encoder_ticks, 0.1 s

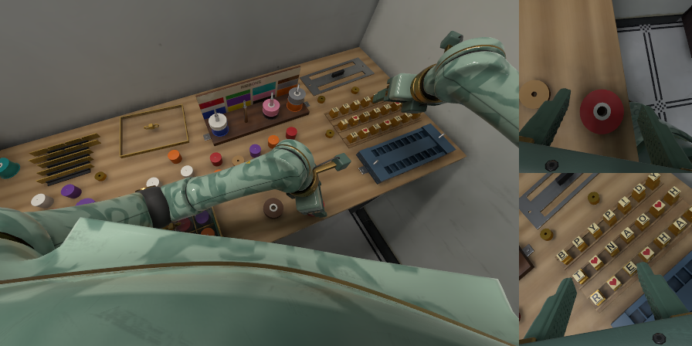R joints 58 52 -56 109 70 -90 -104, 563 -273 176, 57 1 -82, 1 -100 0, 65. L joints 32 5 -65 110 63 -102 -153, 309 -118 71, 8 -49 -87, -98 -18 1, 72. Torso joints 354. Base. Camera 121 8 569, 43 6 -90, 14 -99 0
2706,2637,1406,3287,2841,1025,866,65,2410,2106,1310,3300,2760,884,310,72,354,0,0,2048

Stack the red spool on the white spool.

2706,2637,1406,3288,2840,1025,866,65,2406,2111,1306,3296,2750,900,299,72,354,0,0,2048
